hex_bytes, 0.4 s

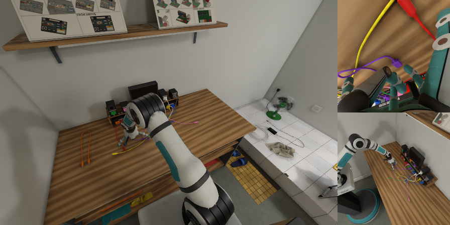R -279 837 623, -12 95 29, -37 -32 87, 49, tips 0 28 100, 112 -36 129, 21 28 146, -20 28 147, -110 -36 130. Base. Camera 865, 0 68 73, 100 0 0

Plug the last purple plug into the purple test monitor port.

7FF7C18CE7FC7FB80CB08800800800800800800800800800800800800800800800800800800
